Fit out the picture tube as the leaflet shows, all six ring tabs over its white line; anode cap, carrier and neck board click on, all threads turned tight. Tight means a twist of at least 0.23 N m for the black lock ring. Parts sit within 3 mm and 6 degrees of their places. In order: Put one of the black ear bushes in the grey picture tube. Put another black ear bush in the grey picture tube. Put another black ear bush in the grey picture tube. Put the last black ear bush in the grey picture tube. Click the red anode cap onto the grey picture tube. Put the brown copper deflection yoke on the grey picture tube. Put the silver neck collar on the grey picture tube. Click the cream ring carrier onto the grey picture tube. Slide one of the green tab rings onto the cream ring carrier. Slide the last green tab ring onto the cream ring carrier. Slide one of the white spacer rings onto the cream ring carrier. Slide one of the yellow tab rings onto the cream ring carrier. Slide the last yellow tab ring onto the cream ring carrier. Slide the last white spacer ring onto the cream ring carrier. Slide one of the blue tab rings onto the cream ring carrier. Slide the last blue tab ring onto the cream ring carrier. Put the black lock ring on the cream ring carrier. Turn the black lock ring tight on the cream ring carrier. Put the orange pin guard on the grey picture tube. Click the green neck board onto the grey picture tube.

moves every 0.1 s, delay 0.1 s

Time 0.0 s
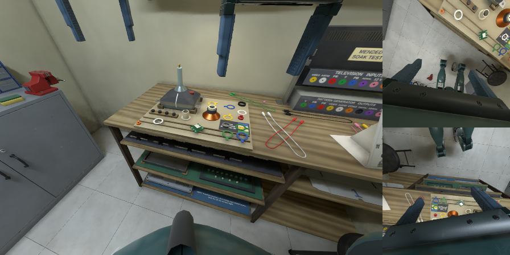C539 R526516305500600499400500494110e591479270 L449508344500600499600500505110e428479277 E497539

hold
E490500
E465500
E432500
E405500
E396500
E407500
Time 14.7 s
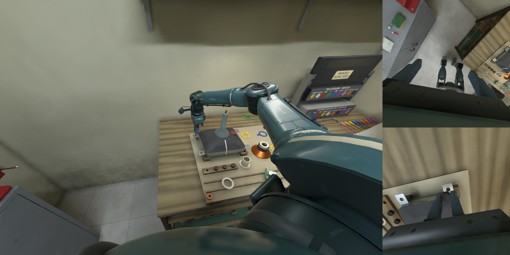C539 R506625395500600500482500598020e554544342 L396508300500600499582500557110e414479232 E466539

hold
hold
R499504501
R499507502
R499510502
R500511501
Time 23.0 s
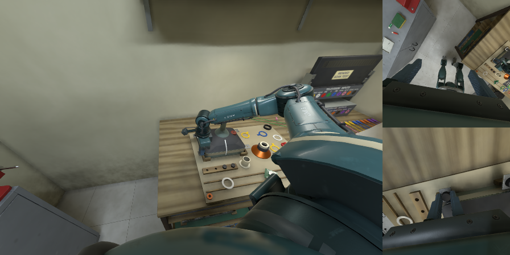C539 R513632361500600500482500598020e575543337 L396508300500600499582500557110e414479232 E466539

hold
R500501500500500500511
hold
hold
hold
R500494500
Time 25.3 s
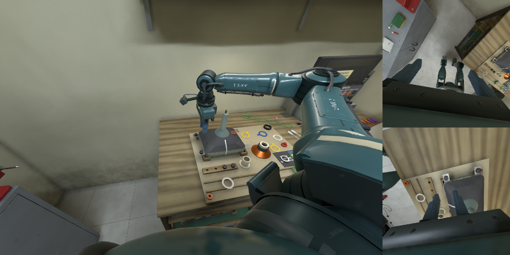C539 R513592361501600500482500598031e582532333 L396508300500600499582500557110e414479232 E466539

B495489502
B493485502
B491482502
B489479502
B488476503
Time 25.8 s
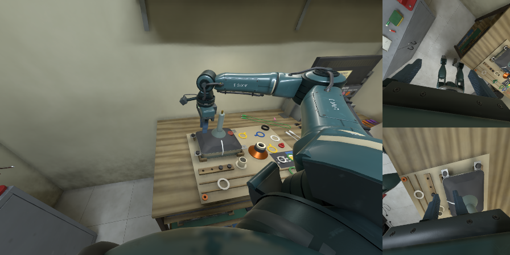C539 R513592361501600500482500598031e582532333 L396508300500600499582500557110e414479232 E466539

B486473504
B485470504
B484467504
B483465504
B482464505
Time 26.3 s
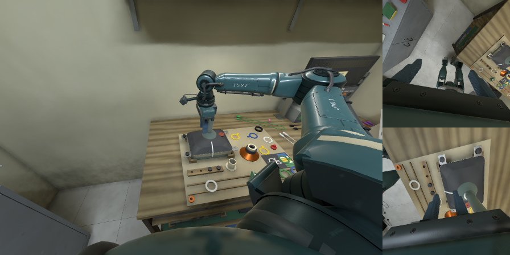C539 R513592361501600500482500598031e582532333 L396508300500600499582500557110e414479232 E466539

B481463505
B480461505
B480460505
B480459505
B480459506
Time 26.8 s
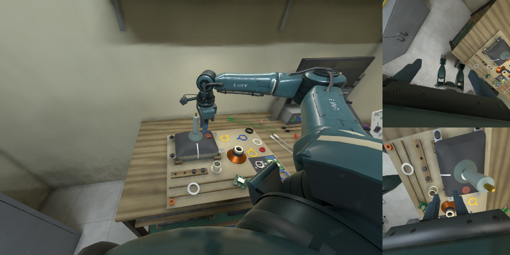C539 R513592361501600500482500598031e584532333 L396508300500600499582500557110e416479232 E466539

B480459506
B480460505
B480461505
B481462505
B482463505
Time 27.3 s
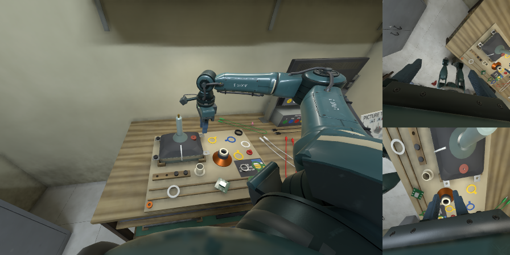C539 R513592361500600500482500598031e582532333 L396507300500600499582500557110e414479232 E466539

B483465504
B484468504
B485470504
B486473504
B487475503
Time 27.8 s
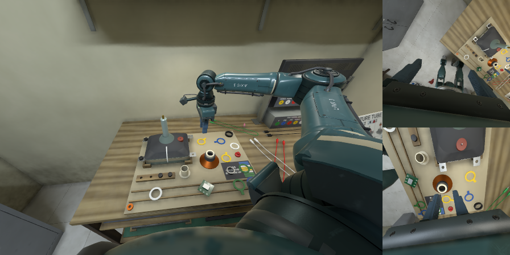C539 R513592361500600500482500598031e582532333 L396507300500600499582500557110e414479232 E465539

B489479502
B491482502
B493486502
B495489502
B496493501
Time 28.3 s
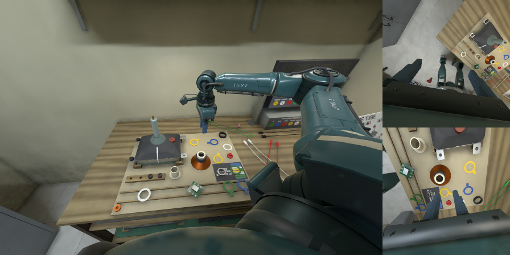C539 R513592361500600500482500598031e583532333 L396507300500600499582500557110e414479232 E465539

B498496500
hold
hold
R492504497
R483508492
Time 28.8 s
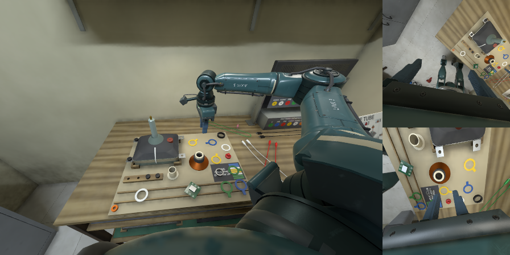C539 R513592361500600500482500598031e582532333 L396508300500600499582500557110e414479232 E466539

R473514487500501500500
R465519484
R461523481500502500500
R459524480500502500503
R458525480500502501500e462504512
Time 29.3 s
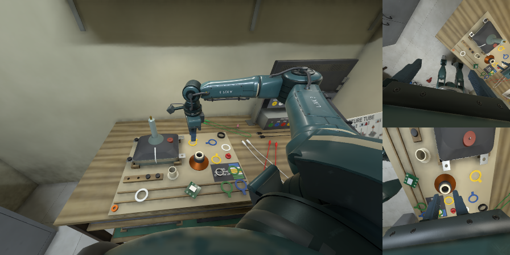C539 R499600354501600500483500599031e571533338 L396507300500600499582500557110e414479232 E466539

R458525481e460504510
R459525481500501501500
R459525480500502500500
R459525480
R458525481500501501500
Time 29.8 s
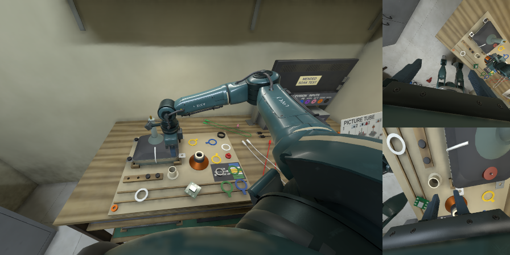C539 R477613344501600500486500599034e549537343 L396507300500600499582500557110e414479232 E466539

R459525481500501501500
R460525481500502501500
R462524481
R466522483
R474517488500501500500
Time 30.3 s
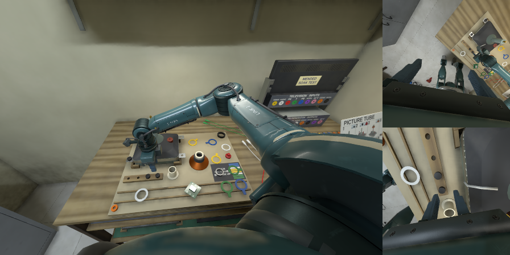C539 R456626333500600500489500599034e526545341 L396507300500600499582500557110e414479232 E466539

R483511493
R492505497
hold
hold
hold
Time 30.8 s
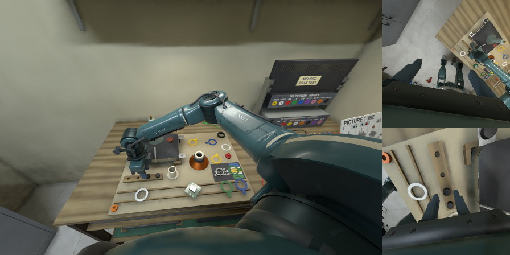C539 R448632330500600500490500600034e518549338 L396507300500600499582500557110e414479232 E466539

R500500500
R500501500
R501506500
R502511501501500501500
R501514501
R500514501
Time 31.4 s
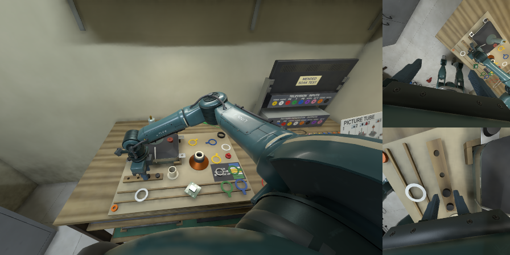C539 R449634330500600500490500600034e518550338 L396507300500600499582500557110e414479232 E466539

R500511500
R500506500
hold
hold
R500500500500500500481
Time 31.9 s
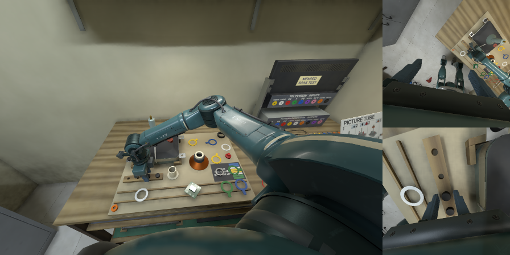C539 R449638330499600501490499600034e518553338 L396507300500600499582500557110e414479232 E466539

hold
hold
hold
hold
R500500500500500500495
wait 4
R500491499
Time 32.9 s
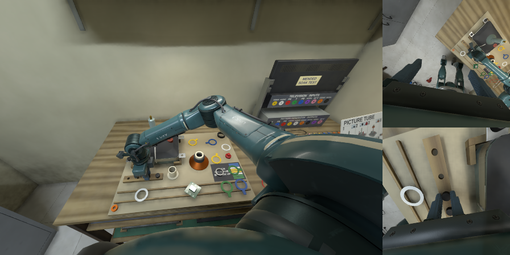C539 R449638330499600501490499600020e518553338 L396507300500600499582500557110e414479232 E466539

R502481499
R512474501e514480507
R525474502
R538476505
R547481508
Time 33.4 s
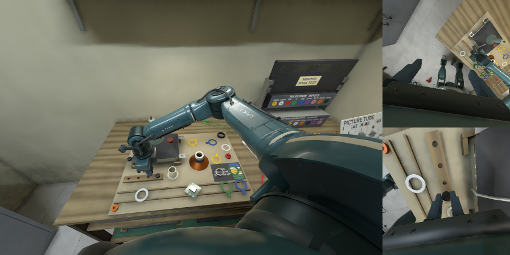C539 R456628330499600501490499600020e523546340 L396507300500600499582500557110e414479232 E466539

R551486514
R552490520
R549493527
R545496533
R537498541
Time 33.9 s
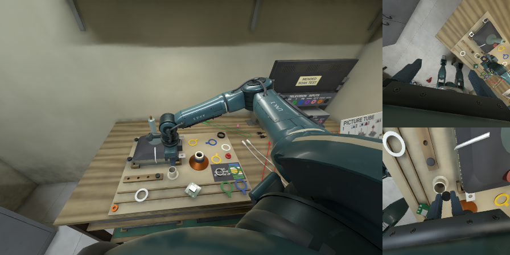C539 R481622340499600500490499600020e550541343 L396507300500600499582500557110e414479232 E466539

R528500548e521496495
R518502552500500499500
R509503554
R500504555
R493505555
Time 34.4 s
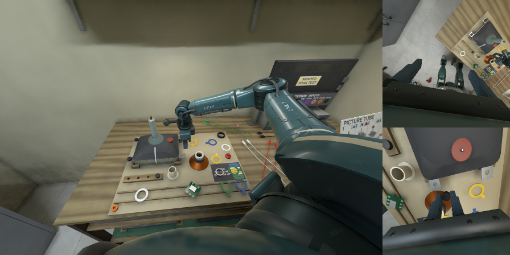C539 R492623366500600500490500600020e559541342 L396507300500600499582500557110e414479232 E466539

R486505551
R484505545
R485504534
R488504523
R493502511
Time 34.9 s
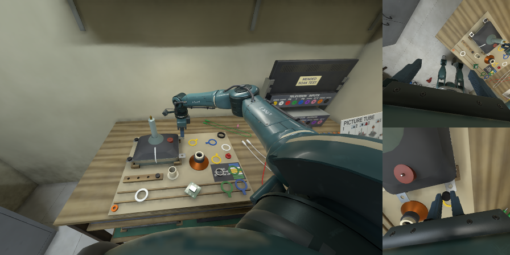C539 R485625389500600500490500600020e542546343 L396507300500600499582500557110e414479232 E466539

R497501503500500500500
hold
hold
R499503501
R499506502
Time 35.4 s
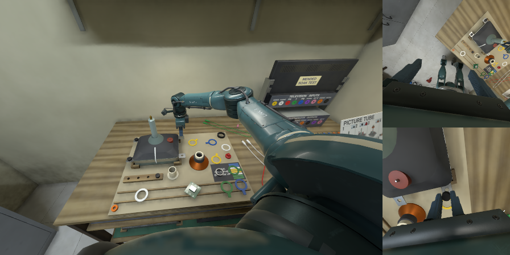C539 R484626391500600500490500599020e537548343 L396507300500600499582500557110e414479232 E466539

R499509501
R499510500
R499511500
R500510500
R500508500
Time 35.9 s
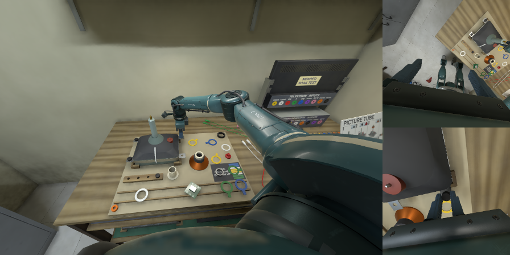C539 R484631391500600500490500599020e535550342 L396507300500600499582500557110e414479232 E466539

R500505500
hold
hold
hold
R500500500
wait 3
R500501500500500500511
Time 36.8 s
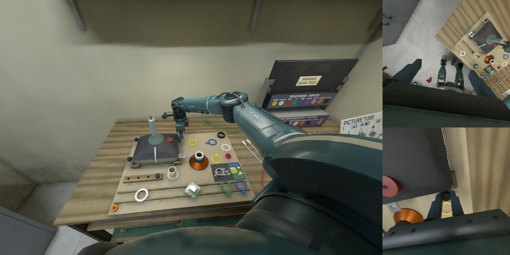C539 R484632391500600500490500600020e535551342 L396507300500600499582500557110e414479232 E466539

hold
hold
hold
R500497500
R501490498
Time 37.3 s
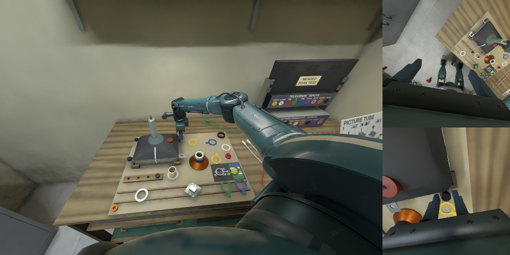C539 R484632391500600500490500600031e535552342 L396507300500600499582500557110e414479232 E466539

R504483493
R508478482
R510477469
R510479458
R507483452500500500503
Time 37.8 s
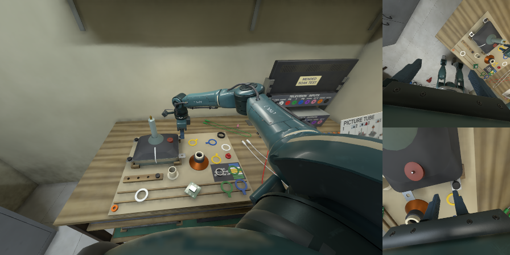C539 R487622382500600501490499599031e545545343 L396507300500600499582500557110e414479232 E466539

R502488448
R496493447
R488498448
R481503451e491497501
R474508454e479499503
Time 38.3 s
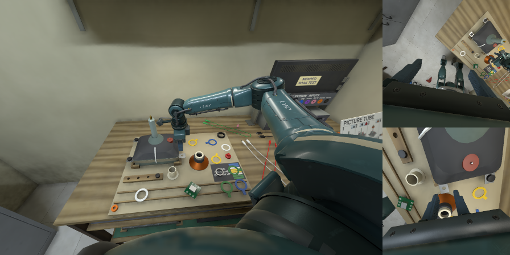C539 R485618355500600501490499600034e556540342 L396507300500600499582500557110e414479232 E466539

R469511458
R465515462
R463519468
R462521474
R467520481
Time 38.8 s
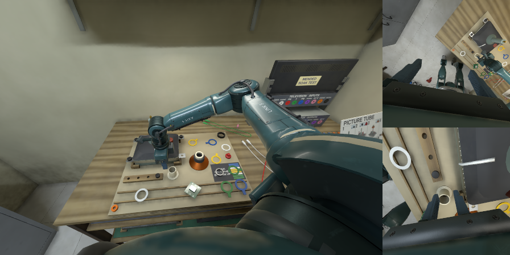C539 R468625336500600500490500600034e540542343 L396507300500600499582500557110e414479232 E466539

R476517488
R486512494
hold
hold
hold
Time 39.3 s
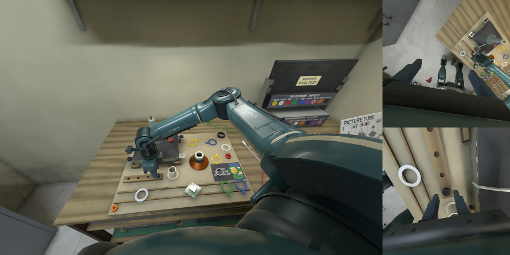C539 R460632331500600500490500600034e528548341 L396507300500600499582500557110e414479232 E466539

R500500500
hold
R501504500500501500500
R501510500
R501515500
R501516500
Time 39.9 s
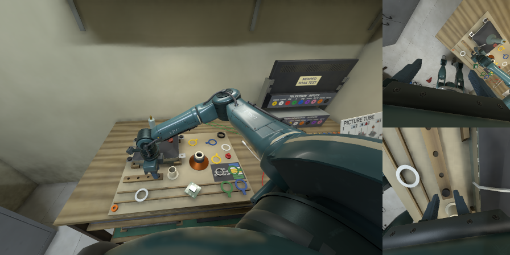C539 R460634331500600500491500600034e528549341 L396507300500600499582500557110e414479232 E466539

R500512500
R500507500
R500503500
hold
hold
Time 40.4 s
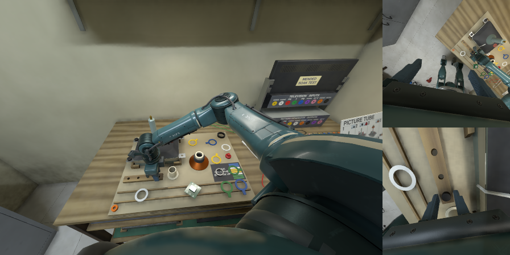C539 R460639331500600500491500600034e527552341 L396507300500600499582500557110e414479232 E466539

R500500500500500500481
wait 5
R500500500500500500495
hold
hold
hold
hold
R500492500
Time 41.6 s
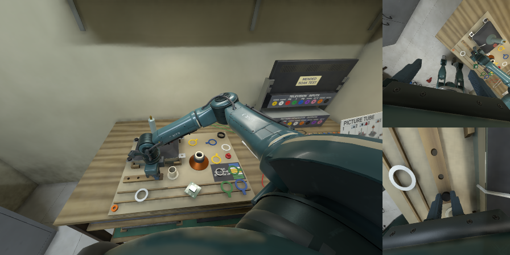C539 R460639331500600500491500600020e527552341 L396507300500600499582500557110e414479232 E466539

R502483500
R511476501e513484504
R522475503e524481506 Le500500500
R533473508e537479506
R541474515
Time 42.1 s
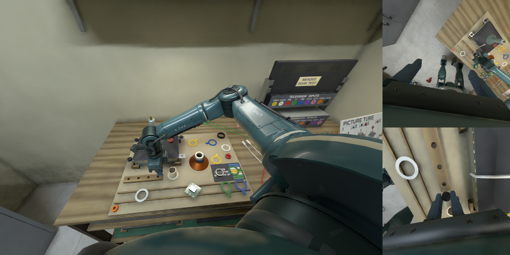C539 R466629332500600500491500600020e533546342 L396508300500600500582500557110e414479232 E466539

R542479526
R539489534
R531500540
R523508542
R513511534
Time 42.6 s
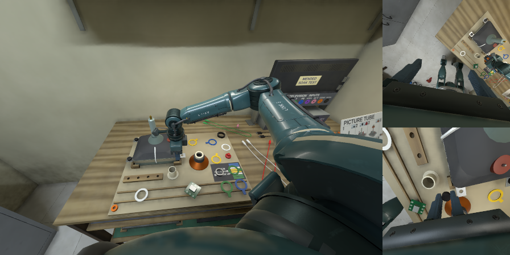C539 R485622348500600500491500600020e554540343 L396507300500600499582500557110e414479232 E466539

R506510524
R501506512
hold
hold
hold
R500503499
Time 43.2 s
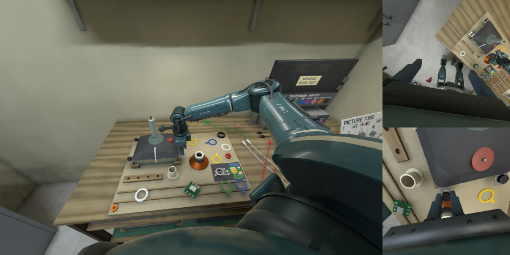C539 R487626356500600500491500600020e556543342 L396507300500600499582500557110e414479232 E466539

R500506498
R500508499
R500509500
R500510500
R500510500
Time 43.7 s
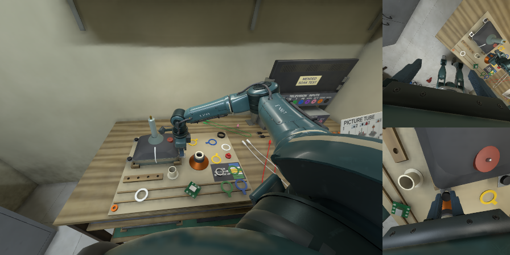C539 R487629356500600500491500600020e555544342 L396507300500600499582500557110e414479232 E466539

R500507499
R500504500
R500502500
Re500498500
hold
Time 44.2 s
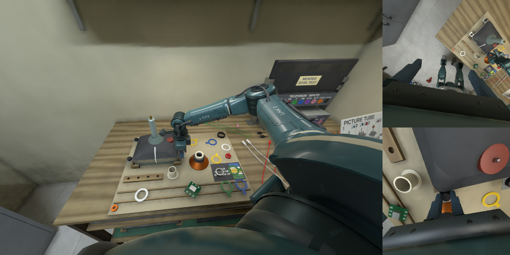C539 R487632356500600500491500600020e554545342 L396507300500600499582500557110e414479232 E466539

hold
R500501500500500500511
hold
R500501500
hold
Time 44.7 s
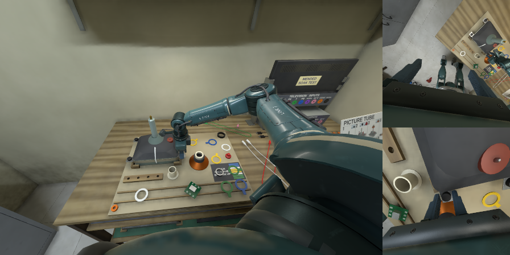C539 R487632356500600500491500600031e554545342 L396507300500600499582500557110e414479232 E466539

R501499500
R502493500
R505487500
R515483501500502500500
R527483502500504500500
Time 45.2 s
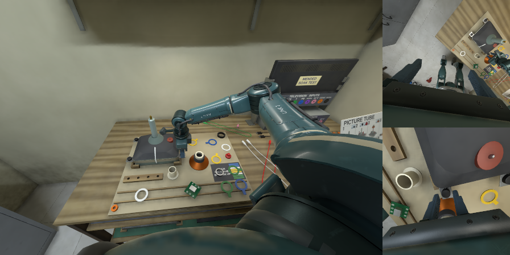C539 R489629356500600500491500600031e556544342 L396507300500600499582500557110e414479232 E466539

R540485504500505500500
R548488505500505500500
R553492505500506500500e546495483
R554497505499506500500e544497481
R554502505499506500500e541499478
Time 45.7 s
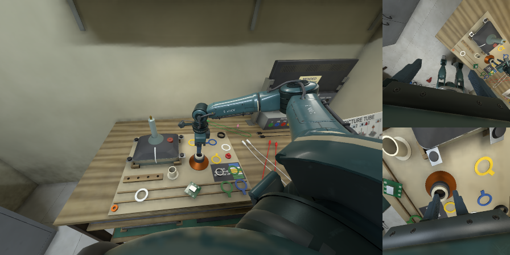C539 R511622358499600500501500600031e576541336 L396507300500600499582500557110e414479232 E466539

R553506505500506500500
R553510505500505499500
R552513505500505499500
R548516505500505500500
R542518504500505500500
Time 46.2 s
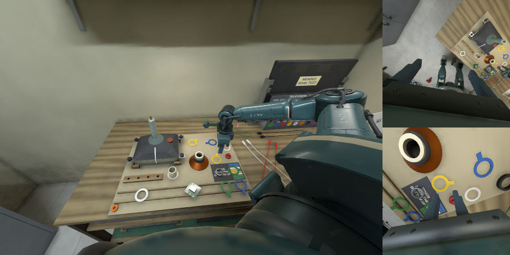C539 R539627361499600500511500599031e595542324 L396508300500600499582500557110e414479232 E466539

R532516503500504499500
R520511502500503499500
R509506501
hold
hold
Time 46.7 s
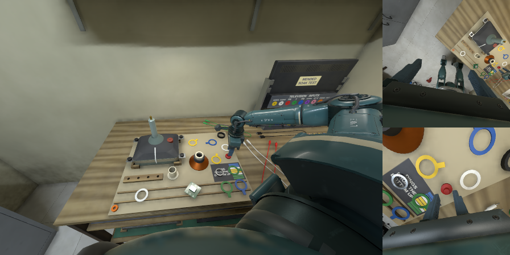C539 R551633362500600500516500599031e601543318 L396508300500600499582500557110e414479232 E466539

R500500500
R500501500
R499505501
R498510501500501500500
R498514501
R499514501
R500510500
